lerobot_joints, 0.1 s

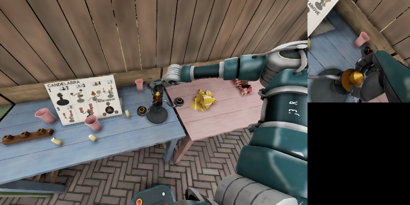R joints 116 50 -130 106 -109 39 -128, 587 -166 213, 0 0 -100, 96 27 0, 39, tips 15 20 124, 21 74 126, 4 74 125, -13 75 122, -28 77 110. Torso joints 760. Base. Camera 131 -24 660, 66 -17 -74, -25 -97 0
{"j1.pos": 115.7, "j2.pos": 49.6, "j3.pos": -129.7, "j4.pos": 105.7, "j5.pos": -109.4, "j6.pos": 38.8, "j7.pos": -128.4, "grip.pos": 41, "thumb_x.pos": 15.5, "thumb_y.pos": 20.2, "thumb_z.pos": 123.9, "index_x.pos": 20.7, "index_y.pos": 74.0, "index_z.pos": 125.8, "middle_x.pos": 4.0, "middle_y.pos": 74.4, "middle_z.pos": 125.2, "ring_x.pos": -12.7, "ring_y.pos": 74.7, "ring_z.pos": 121.8, "little_x.pos": -28.0, "little_y.pos": 76.9, "little_z.pos": 109.7, "t1.pos": 760.0, "forward.pos": 0.0, "left.pos": 0.0, "turn_left.pos": 0.0}

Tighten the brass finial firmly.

{"j1.pos": 115.7, "j2.pos": 49.7, "j3.pos": -129.6, "j4.pos": 106.0, "j5.pos": -110.3, "j6.pos": 39.4, "j7.pos": -126.8, "grip.pos": 34, "thumb_x.pos": 15.5, "thumb_y.pos": 24.2, "thumb_z.pos": 123.9, "index_x.pos": 20.7, "index_y.pos": 67.0, "index_z.pos": 124.8, "middle_x.pos": 4.0, "middle_y.pos": 69.4, "middle_z.pos": 125.2, "ring_x.pos": -12.7, "ring_y.pos": 68.7, "ring_z.pos": 121.8, "little_x.pos": -27.0, "little_y.pos": 73.9, "little_z.pos": 108.7, "t1.pos": 759.9, "forward.pos": 0.1, "left.pos": 0.1, "turn_left.pos": 0.0}
